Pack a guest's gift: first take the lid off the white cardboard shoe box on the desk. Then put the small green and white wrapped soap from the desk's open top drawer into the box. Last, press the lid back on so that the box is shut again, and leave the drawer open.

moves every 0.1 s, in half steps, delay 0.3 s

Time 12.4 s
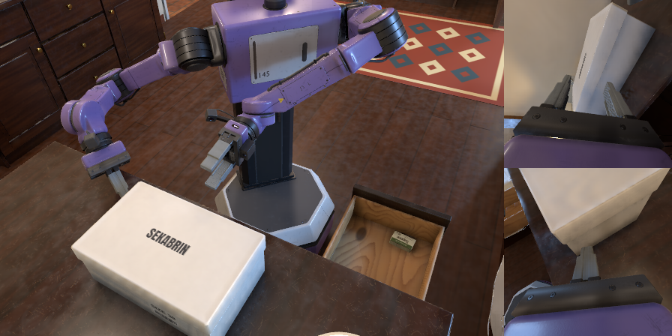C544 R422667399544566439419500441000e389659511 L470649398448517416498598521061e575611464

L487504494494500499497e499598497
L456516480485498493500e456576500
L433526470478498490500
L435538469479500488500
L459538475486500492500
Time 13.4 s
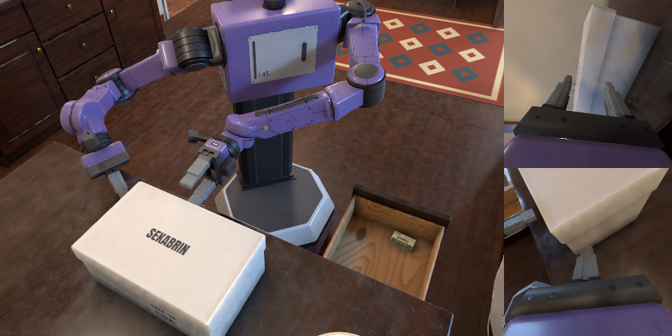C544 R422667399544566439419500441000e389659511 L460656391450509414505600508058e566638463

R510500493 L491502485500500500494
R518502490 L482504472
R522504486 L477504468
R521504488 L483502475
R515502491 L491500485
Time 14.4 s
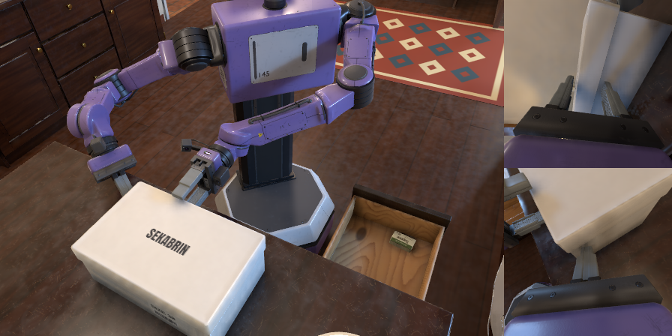C544 R426668396544566439419500441000e388658508 L456657386450509414504600508052e560639464

R503500497 L501500503500500500460
R506500496 L502500501500500500460
R507500494 L500502500500500500490
R510500493 L500502500500500500490
R512502492 L499502502500502500490
R511504494 L498500504
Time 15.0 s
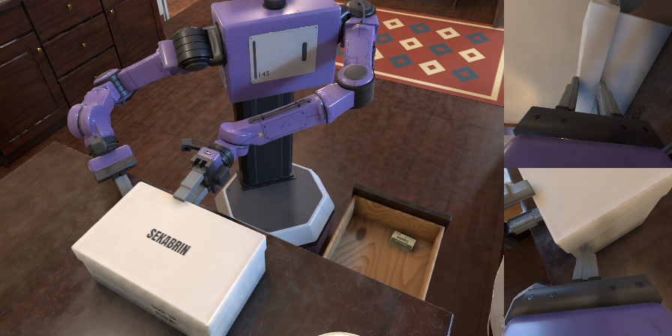C544 R427668396544566439419500441000e388658508 L456657386450509414504600508034e560639464

R509506495 L496498505501502503500
L494496504
L494492504502504505500
hold
L494494504
hold
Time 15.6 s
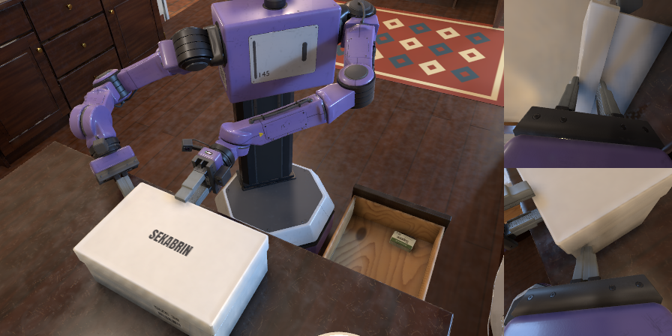C544 R428668395544565438419500442000e388658507 L457657385451509413504600508034e561639464

hold
R496506509 L493498506500502500500
R488506521 L493494506
R482504531 L494476504499502497500
R481500537500498500500 L499454502
R491498544500494500500 L504426502
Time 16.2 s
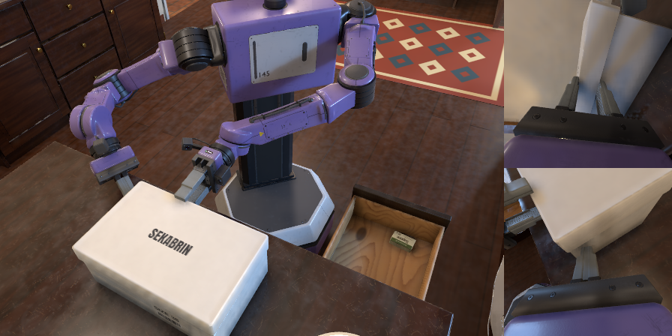C544 R428668396544565439419500441000e388658507 L457656386451509413503600508034e561639464

R509496552500490500500 L510408502
R542492563502480501500e510506526 L524390504498498499500e529440493
R576492569502474501510e510506531 L540380509498496499500e542436495
R606492561500470500500 L552376512498494499500
R623494544501472498526 L556376512500494500500
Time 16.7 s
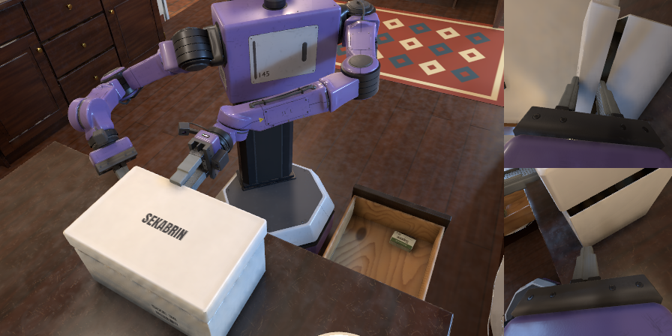C544 R427668407548565441422500437000e391661517 L457640386450509414504600508034e563629463

R629500521502476496500 L560378514500492500500
R629504501503482497516 L564380514500492500500
R630506489503484497500 L574386516499492502500e559442516
R632504485502486496516 L585394516497492501500
R633506483502488496500 L597404518500490500500
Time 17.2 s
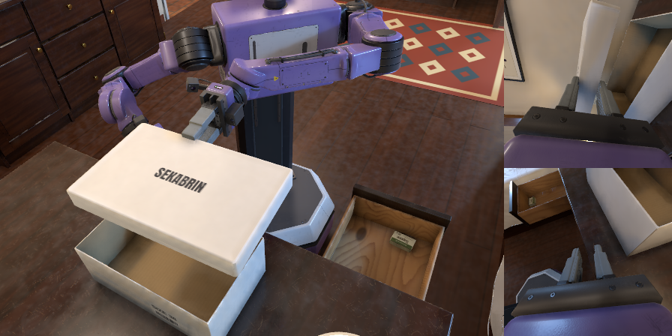C544 R453668415559565452436501423042e390660514 L470613389455509411504600508034e574612464

R630506484499490497516 L605416519500490500500
R619506484496494498500 L606432522500490500500
R607506482494496499500 L603448520498490499500
R597508480493498501515e515322384 L602458517500490500500e576488532
R595510479493498501500e543304381 L604464516500490500500
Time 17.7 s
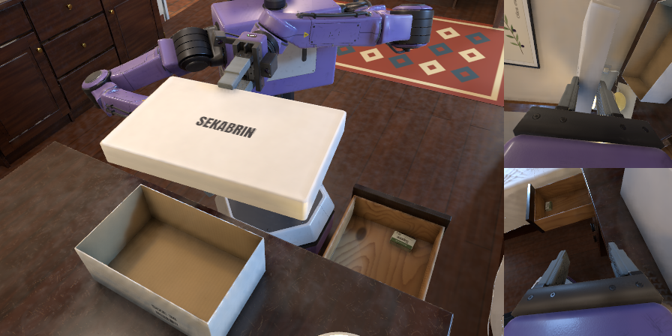C544 R482669412563565458443502418074e385647490 L491592394461509408503600508034e591601470

R603512481494496499500e577330379 L610468519500490500500
R618514481496494500500e600386376 L618466520500490500500
R625516480496492500500e608432382 L622464522500490500500
R630518480496492500500 L606470517500490500500
R629518477494492499500 L584478514
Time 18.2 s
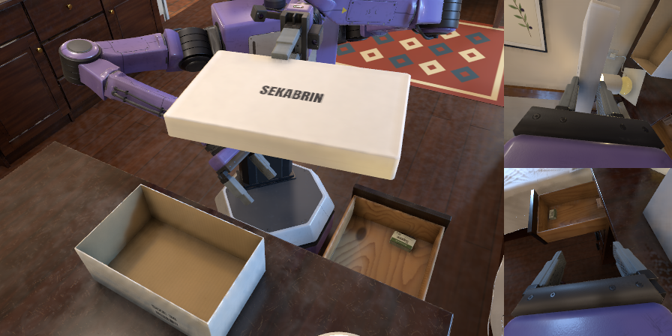C544 R504672407563564456445498417089e396611463 L514584399467509406503600508034e609599478

R628520474494492499500 L548488506500494500500
R626522474493492501500 L521494503
R626524474495492502500
R624524473494492504500
R625524471494492504500
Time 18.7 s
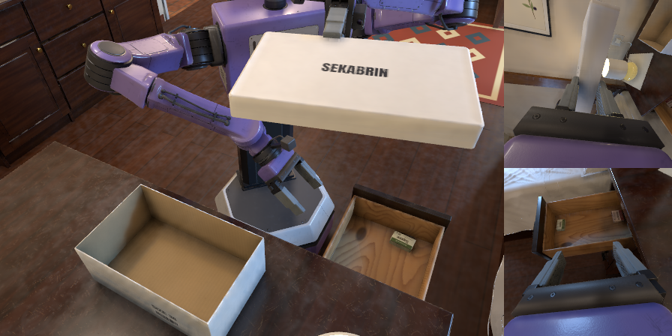C544 R533676402565564458450494414089e422607442 L531579402472509404503600509034e619599487

R625526471492492503500
R622532467493492501500
R619540466493494501500
R613548463495494502500
R605552462495494502500
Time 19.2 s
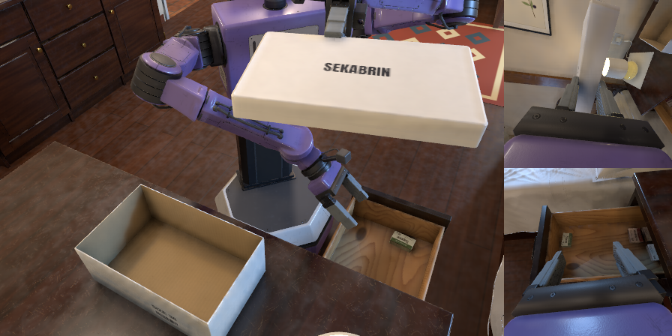C544 R560683395565564460456489411089e451610433 L531579402473509404503600509034e619599487

R585546466495496502500
R562536473
R535518485
R516508494498500499500
hold
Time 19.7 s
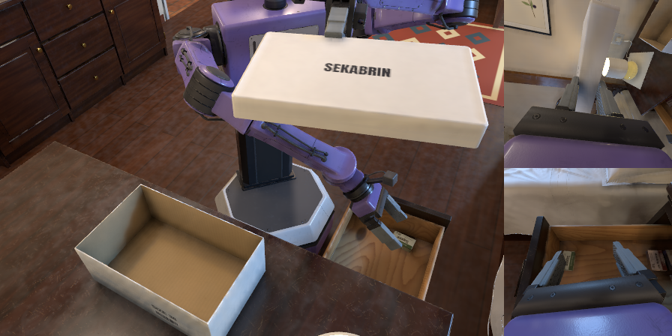C544 R582694388566564460460485410089e475619434 L531579402473509404503600509034e619599487

R501498498
hold
hold
R503520499
R508540497
R512560499
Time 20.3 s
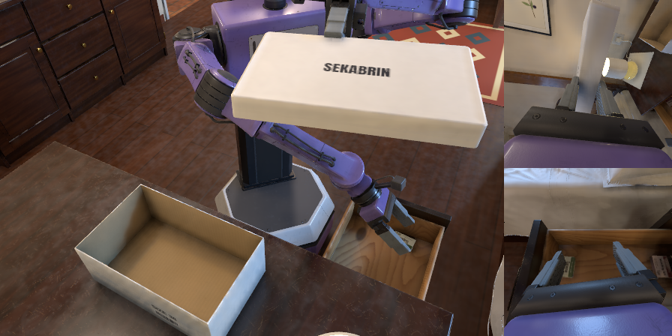C544 R584695387566564460460485410089e477621435 L531579402473509404503600509034e619599487

R512560497
R510554498
R508544497
R504534495
R501526494
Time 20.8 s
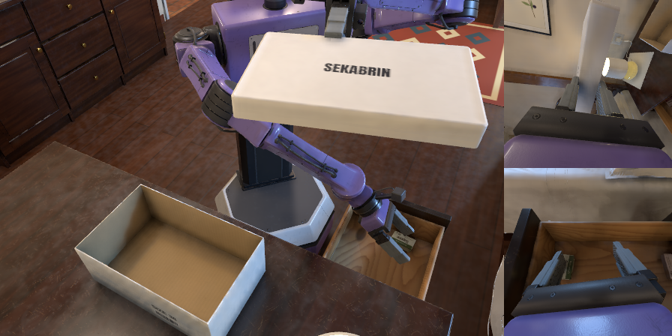C544 R586706387566564460460485410089e481630436 L531579402473509404503600509034e619599487

R499516482
R496508470
R494506451
R492504444
R493504438497500503500
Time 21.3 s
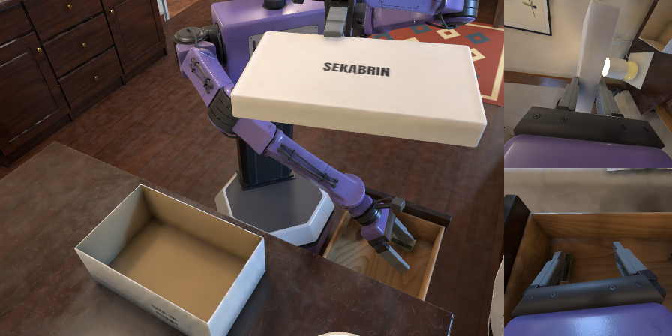C544 R586710384566563460460485410089e484633437 L531579402473509404503600508034e619599487

R491504441
R490498454
R492490470500500500494
R502482495503504499500
R509478515506510496483
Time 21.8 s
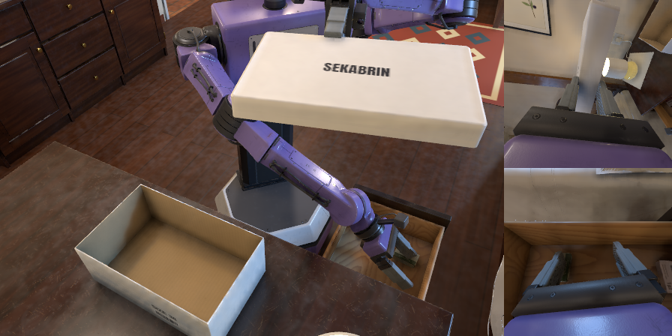C544 R584710372566564460460485410089e485642439 L531579402473509404503600509034e619599487

R517486536510518493500
R521498547512522492500
R521508551515524491492e535450514
R519508546517524492500e518478508
R512506536514520493500e498500499
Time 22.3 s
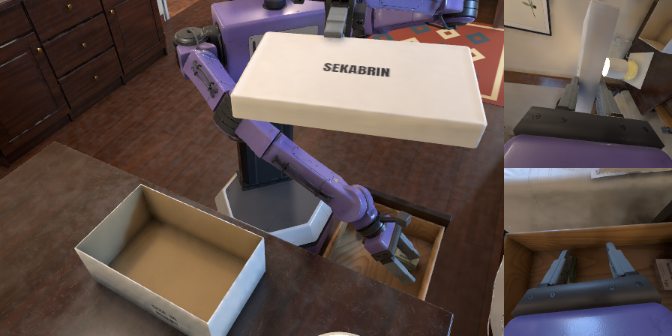C544 R586707376565563458452491413067e488634439 L531579402473509404503600509034e619599487

R508502521e496506498
Re498502499
hold
hold
hold
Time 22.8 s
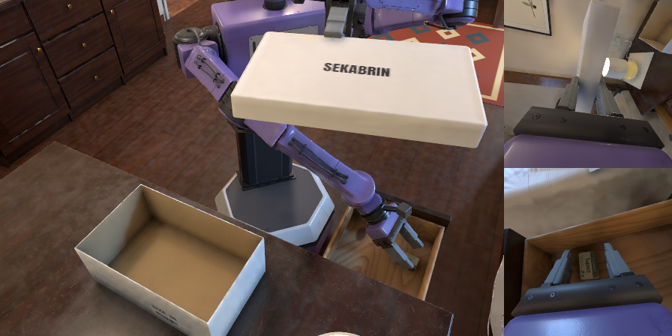C544 R589709383562565455441500419059e490632440 L531579402473509404503600509034e619599487

R500514504
R500526509
R501536512
R500532509
R499522506
hold
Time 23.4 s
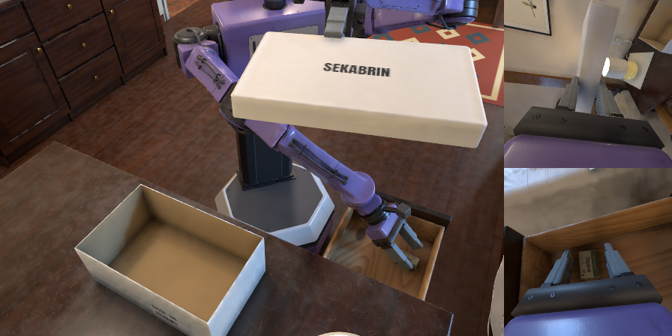C544 R589711384562565455442500419059e490634440 L531579402473509404503600509034e619599487

hold
R500500500
hold
R500500500500500500460
R500500500500500500460
R500500500500500500460
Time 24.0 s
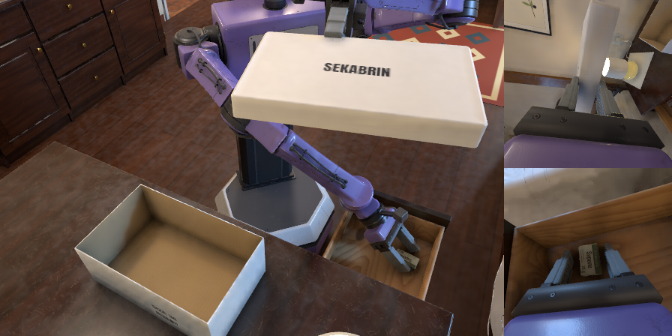C544 R589715385562565455441500419059e490637441 L531579402473509404503600509034e619599487

R500500500500500500490
R499494502500500500490
R497472503500500500490
R493442506
R490406508
R487382509
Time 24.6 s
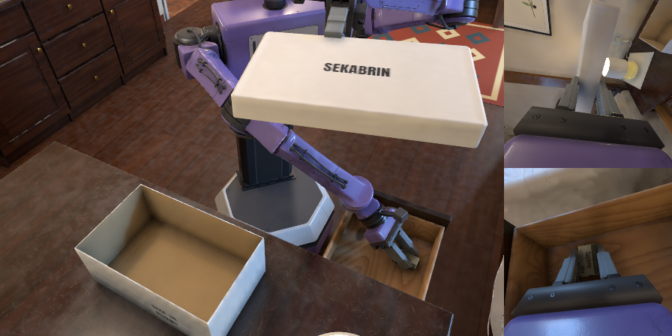C544 R589715385562565455441500419034e490636440 L531579402473509404503600509034e619599487

R489368506
R488368503
R470374493e461404504
R446384484500502500500
R416406473
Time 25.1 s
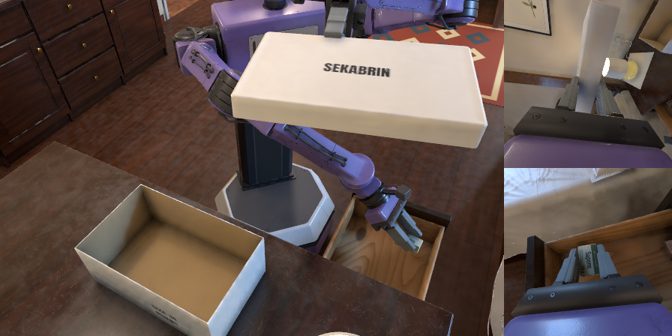C544 R587695386562564455441500419034e484620437 L531579402473509404503600509034e619599487

R398424469501504498500
R385438463502504501500
R380442464502504501500
R380444464502504501500
R380444464500504500500
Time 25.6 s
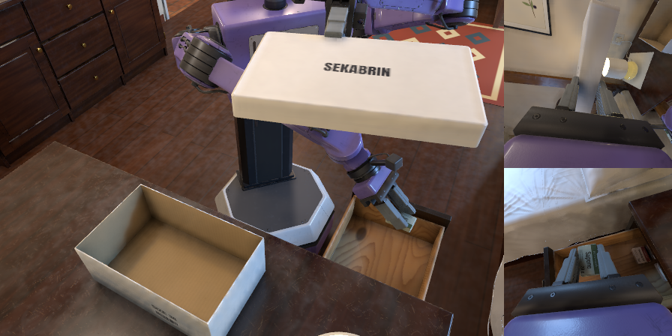C544 R572670381562564454440500420034e465600437 L531579402473509404503600509034e619599487

R380444464500504500500
R380444464500504500500
R381444462502504501500
R379444461502504501500
R379448463502504501500
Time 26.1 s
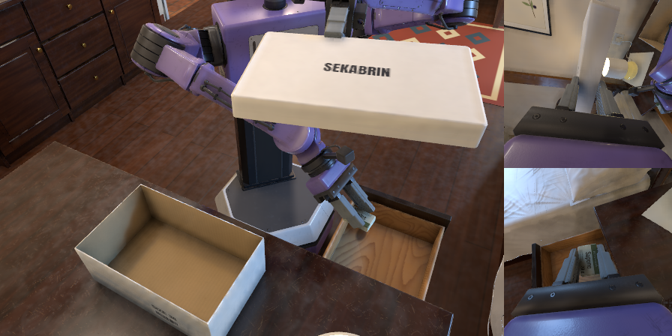C544 R545657373560564452438500422034e441595440 L531579402473509404503600509034e619599487

R377452462
R375460461501504503500
R371468459503506503500
R369480459503506503500e444518527
R369486459503506503500
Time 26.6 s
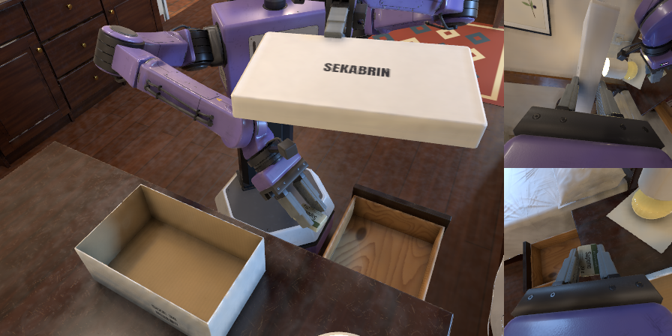C544 R521646366559564451436500424034e424598445 L531579402473509404503600509034e619599487

R367498460505506504500
R367508460505506504500
R369516460506506505500
R377520462506506507500
R396516468
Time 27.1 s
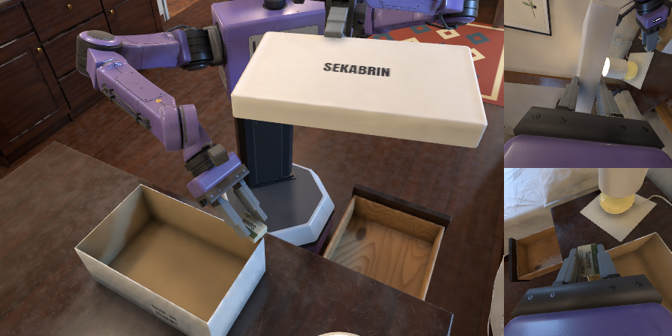C544 R489641356555567450432500427034e409604452 L531579402473509404503600509034e619599487

R423512476503504503500
R456508487
hold
hold
hold
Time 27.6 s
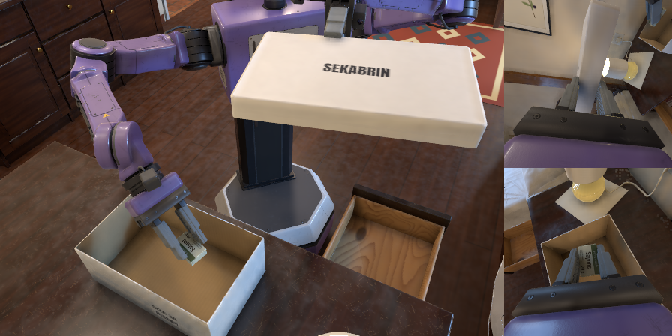C544 R466645348551570450430500429034e405608453 L531579402473509404503600509034e619599487

hold
hold
R499522502
R499548502
R499580502
R500600500
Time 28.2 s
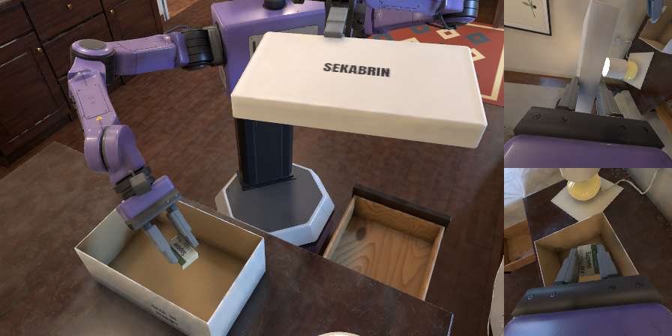C544 R464646348550570450429500429034e405609453 L531579402473509404503600509034e619599487

R500610500
R500606500
R499584502
R499560502
R499540502
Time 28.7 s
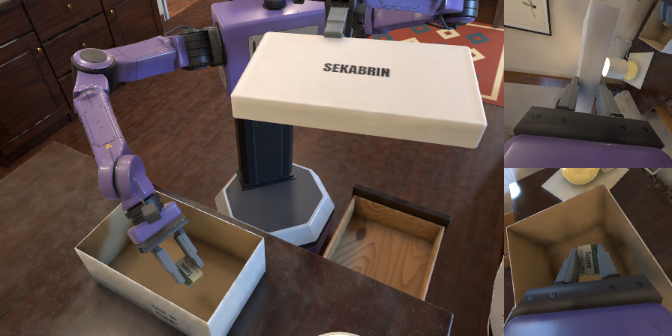C544 R464667348550571450429500429034e405615452 L531579402473509404503600509034e619599487

R500532500
R500520500
hold
hold
R499502502502500501514
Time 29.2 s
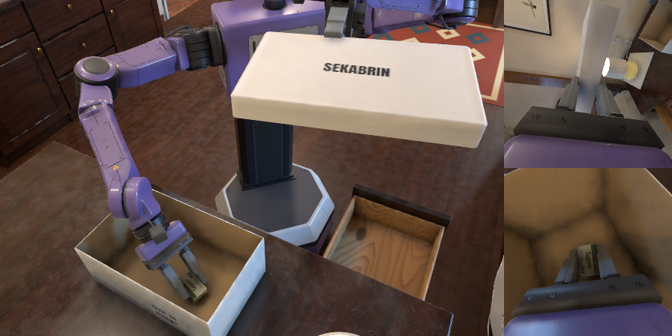C544 R464678348550570450429500429034e405619451 L531579402473509404503600509034e619599487

hold
hold
hold
R502494501 L499502502
R502472501 L490524507500502500500
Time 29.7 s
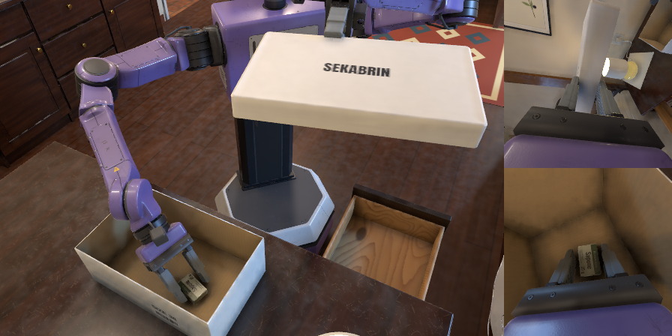C544 R464678348550571450429500429048e405619451 L531579402473509404503600509034e619599487

R502446501500500500494 L481550513502504501500
R500412500 L469582521502508501500
R500388500500500500491 L462602527504510502500
R500374500 L456616530504510500500e501546478
R499372502500500500488 L453620531504510500500
R493374510498502499500 L451622531504510500500
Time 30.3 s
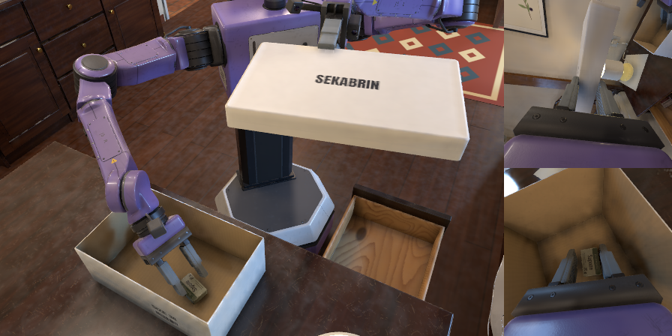C544 R464670348550571450429501429042e405616452 L528587404471510405503600509034e620601486

R484380521498506499487 L450620528506510501500
R469392543496514498500 L445616525506510501500
R458406558496520498493 L435610519506512501500e464550462
R460430559497520497500 L420600503504512500500e444552453
R466452546499516497500e466506546 L406586488504510500500e429548448
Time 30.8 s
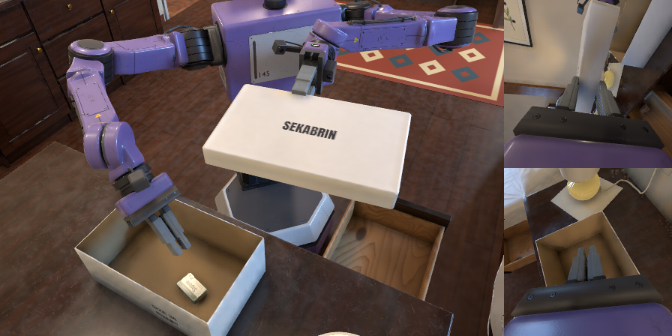C544 R463640350549570448428500431006e402607457 L516616411463513408503599513034e618613479

R481476527e481502527 L395566470504508500500
L390544457504508502500
L387522445504508502500
R500502500500500500500 L387508438502508501500
L386498436502506501500
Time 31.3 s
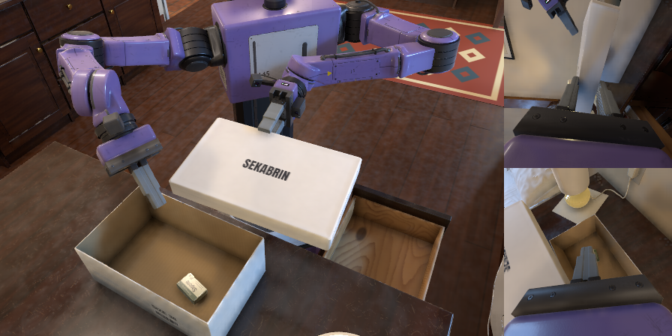C544 R455626361544568441420500440000e395608466 L497636409456517412504598517034e602623468

L388496436502506501500e384516480
L393496432
L401498429500504500500
L420500435
L442498450
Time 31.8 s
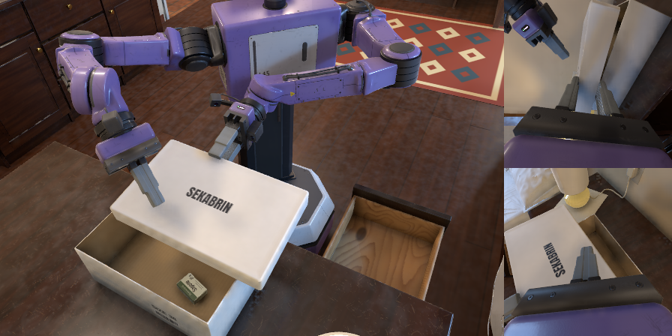C544 R455627361544568441420500440000e395608466 L473638396452519414504598519034e582625463

L469498471
hold
hold
hold
hold
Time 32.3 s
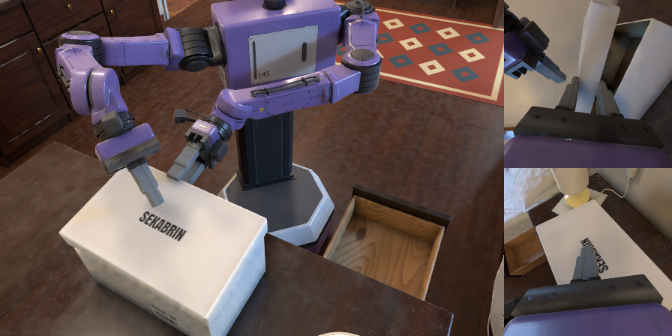C544 R455627361544568441420500440000e395608466 L456639383450519415505598519034e560627463

hold
hold
hold
L501496498
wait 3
L502518501
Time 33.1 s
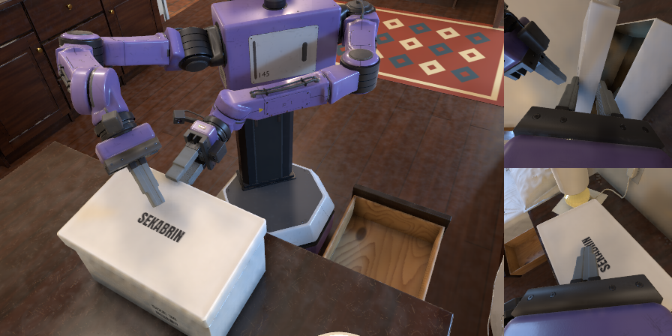C544 R455627361544568441420500440000e395608466 L456638383450519415505598519034e560627463

L502534501
L500540504
R500502500 L499528508
R501510503 L496516514
R501522503 L497508516
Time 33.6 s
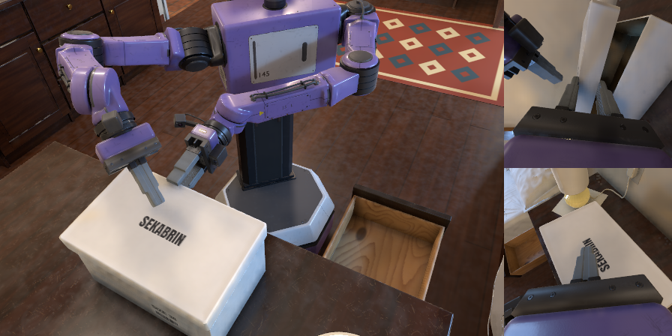C544 R455627361544568441420500440000e395608466 L456642383450519415505598519034e561630463

R502530501 L497508516497500501500
R500534500 L498514514493500501500
R500532500 L499522513488500501500e502530501
R500532500 L500524511487500501500
R500532500 L500526511487502501500
